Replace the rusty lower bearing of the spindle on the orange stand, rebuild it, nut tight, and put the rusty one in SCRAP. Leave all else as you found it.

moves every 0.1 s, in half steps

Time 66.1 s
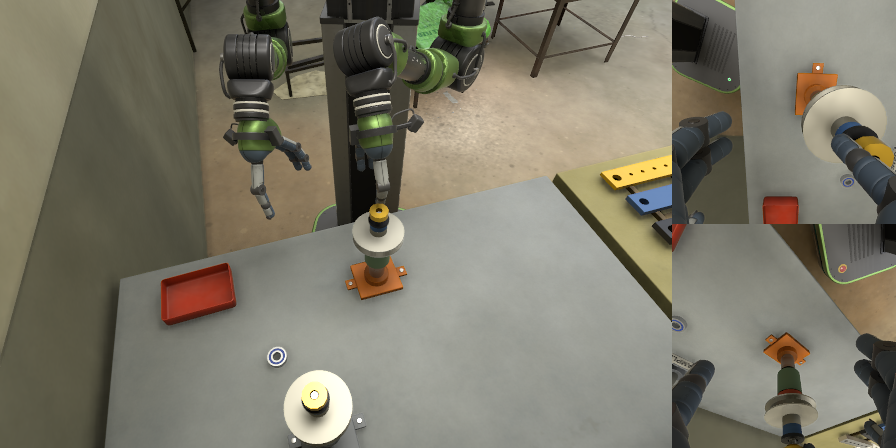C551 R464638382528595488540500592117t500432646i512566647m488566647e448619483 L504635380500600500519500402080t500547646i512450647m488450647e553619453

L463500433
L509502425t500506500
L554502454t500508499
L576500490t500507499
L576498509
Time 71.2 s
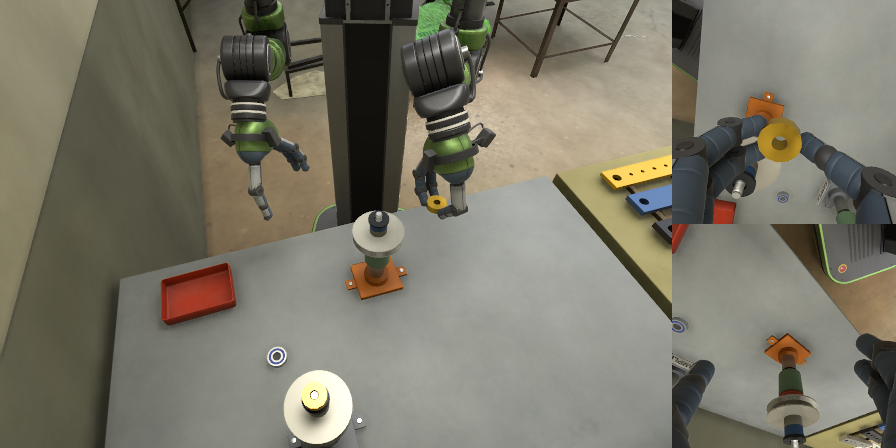C551 R463638381529595488540500591117t500432646i512566647m488566647e448619483 L533633360499600500543501410022t500518643i512478646m488481646e553619447

R532516480503494507500 L547628502500492500500
R559530462505488515500 L535634501500492500500
R581540446507484522500 L529638503500492500500
R602546436510478528500 L528638502498492499500
R613548433510476533500 L527638503498492499500
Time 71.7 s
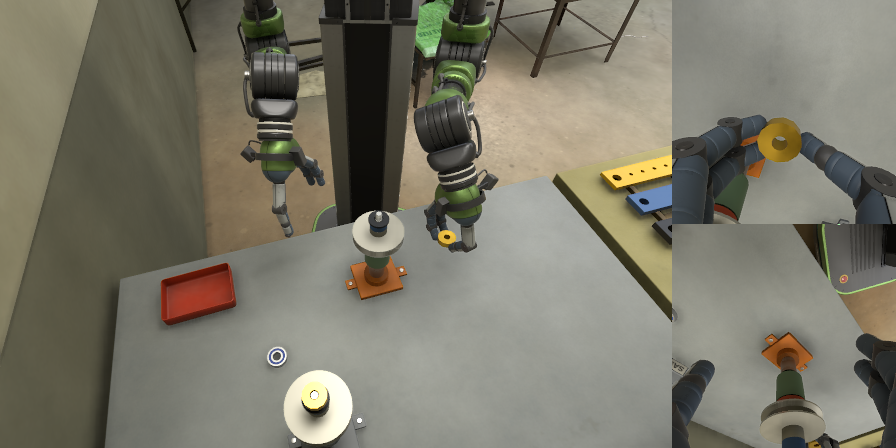C551 R473644374520598493533500594117t500432646i512566647m488566647e449620472 L541659360500600501547501412022t500518643i512478646m488481646e557620456

R623540440510474533500 L525636502
R630530449506476530500 L522632503499494502500
R628516462505482522500 L516616505
R619506473502488516500 L511596505
R596500482 L505568503498498499500
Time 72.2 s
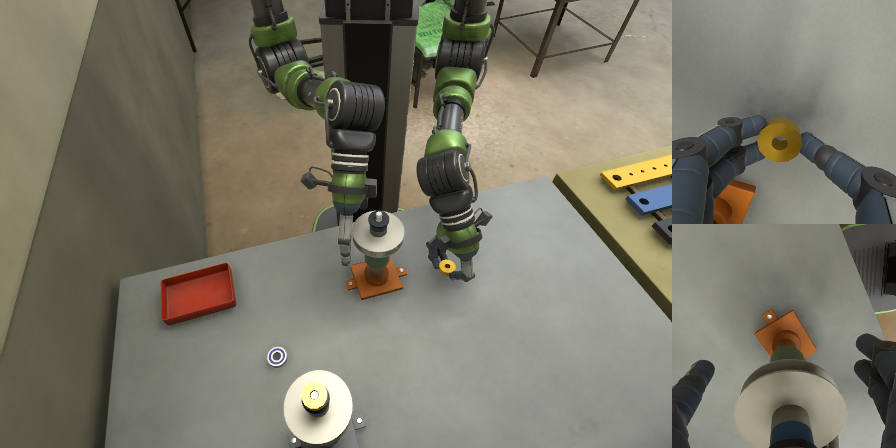C551 R498650363501600500519500598117t500432646i512566647m488566647e460617454 L545684360500600501551501414022t500518643i512478646m488481646e558620459

R570498488 L501546503
R541498496 L499524502
R520498499
hold
hold
